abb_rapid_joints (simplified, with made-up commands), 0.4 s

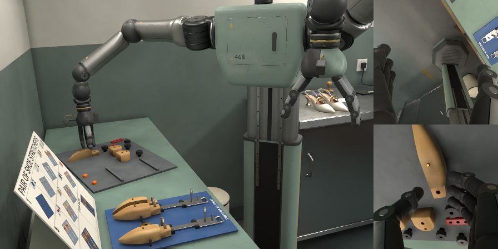R joints 72 106 -112 77 -50 22 -165, 197 -721 911, 11 14 -98, -63 -76 -17, 37, tips 0 -28 145, 23 27 146, 0 26 147, -23 26 147. L joints 138 40 -130 110 -73 31 -118, 498 254 1208, 0 0 -100, 0 -100 0, 126, tips 0 76 145, 23 -74 147, 0 -74 147, -23 -74 147. Torso joints 851. Base. Camera 1325 354 1429, -85 -45 -29, -45 89 -4
T_ROB_R: MoveAbsJ [72.5,106.2,-111.7,77.5,-50.3,22.2,-165.2], v10, fine, tool0;
T_ROB_R: g_MoveTo 36.8;
T_ROB_R: Set_thumb [0.0,-28.2,145.0];
T_ROB_R: Set_index [23.0,26.8,146.4];
T_ROB_R: Set_middle [0.0,26.3,146.6];
T_ROB_R: Set_ring [-23.0,26.3,146.9];
T_ROB_L: MoveAbsJ [138.1,40.2,-129.8,110.0,-73.1,30.9,-118.2], v10, fine, tool0;
T_ROB_L: g_MoveTo 126.1;
T_ROB_L: Set_thumb [0.0,75.7,144.9];
T_ROB_L: Set_index [23.0,-74.0,146.6];
T_ROB_L: Set_middle [0.0,-74.0,146.6];
T_ROB_L: Set_ring [-23.0,-74.0,146.6];
Set_torso [851.2];
Set_base [0.0,0.0,0.0];

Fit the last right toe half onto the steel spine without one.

T_ROB_R: MoveAbsJ [72.2,105.0,-114.1,77.0,-47.3,22.2,-164.3], v40, fine, tool0;
T_ROB_R: g_MoveTo 36.6;
T_ROB_R: Set_thumb [0.0,-27.8,144.9];
T_ROB_R: Set_index [23.0,26.9,146.3];
T_ROB_R: Set_middle [0.0,25.7,146.5];
T_ROB_R: Set_ring [-23.0,26.4,146.9];
T_ROB_L: MoveAbsJ [138.0,40.1,-129.7,109.9,-73.1,31.0,-118.2], v10, fine, tool0;
Set_base [0.1,0.1,0.0];
